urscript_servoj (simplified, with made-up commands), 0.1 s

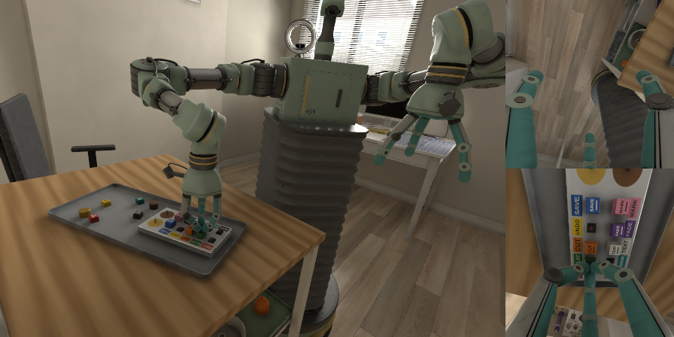R joints 85 68 -100 107 -123 91 71, 436 -396 60, 0 1 -100, -53 85 0, 4, tips 0 -10 147, 8 5 147, -9 5 147. L joints 105 13 -90 78 -116 118 -64, 535 28 275, 0 0 -100, 0 -100 0, 142, tips 0 82 147, 71 -41 147, -71 -41 147. Torso joints 339. Base. Camera 986 -390 419, -92 17 -35, 15 98 10
right: servoj([1.4893, 1.1862, -1.7424, 1.8596, -2.1466, 1.5938, 1.2310])
right: rq_move(248)
right: set_thumb([0.000, -0.010, 0.147])
right: set_index([0.008, 0.005, 0.147])
right: set_middle([-0.009, 0.005, 0.147])
left: servoj([1.8331, 0.2265, -1.5725, 1.3621, -2.0312, 2.0649, -1.1165])
left: rq_move(0)
left: set_thumb([0.000, 0.082, 0.147])
left: set_index([0.071, -0.041, 0.147])
left: set_middle([-0.071, -0.041, 0.147])
set_torso([0.339])
set_base([0.000, 0.000, 0.0000])

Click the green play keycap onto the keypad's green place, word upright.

right: servoj([1.4718, 1.1791, -1.7452, 1.8552, -2.1562, 1.5791, 1.2435])
right: rq_move(254)
right: set_thumb([0.000, -0.006, 0.147])
right: set_index([0.004, 0.003, 0.147])
right: set_middle([-0.005, 0.003, 0.147])
set_base([0.000, 0.000, 0.0001])
